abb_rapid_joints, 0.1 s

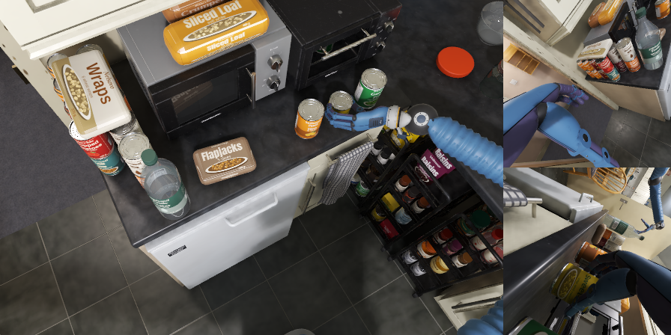R joints 110 86 -102 108 144 -26 -134, 760 -504 962, 93 8 -36, -8 100 1, 69, tips 15 1 145, 23 84 143, 6 84 143, -11 84 138. L joints 122 64 -71 87 101 -92 -1, 701 495 1267, 0 0 -100, -87 50 0, 116, tips 15 27 139, 23 -111 142, 6 -111 142, -10 -112 137. Torso joints 229. Camera 303 64 1977, 36 -20 -91, -48 -88 0
T_ROB_R: MoveAbsJ [109.7,86.0,-101.9,108.0,144.1,-26.1,-134.0], vmax, fine, tool0;
T_ROB_R: g_MoveTo 68.6;
T_ROB_R: Set_thumb [14.8,0.7,145.1];
T_ROB_R: Set_index [23.0,84.3,142.8];
T_ROB_R: Set_middle [5.9,84.3,142.7];
T_ROB_R: Set_ring [-10.6,84.4,138.5];
T_ROB_L: MoveAbsJ [121.7,63.9,-71.2,86.7,101.2,-92.3,-1.3], vmax, fine, tool0;
T_ROB_L: g_MoveTo 116.2;
T_ROB_L: Set_thumb [15.2,26.9,138.8];
T_ROB_L: Set_index [23.0,-110.9,142.2];
T_ROB_L: Set_middle [6.0,-110.8,142.1];
T_ROB_L: Set_ring [-10.5,-111.5,137.5];
Set_torso [229.2];

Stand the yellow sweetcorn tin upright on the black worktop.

T_ROB_R: MoveAbsJ [109.7,85.9,-101.9,108.0,143.9,-26.1,-133.9], vmax, fine, tool0;
T_ROB_R: g_MoveTo 69.2;
T_ROB_R: Set_thumb [14.7,-1.2,145.4];
T_ROB_R: Set_index [23.0,84.8,142.3];
T_ROB_R: Set_middle [5.9,84.8,143.2];
T_ROB_R: Set_ring [-10.6,84.9,137.9];
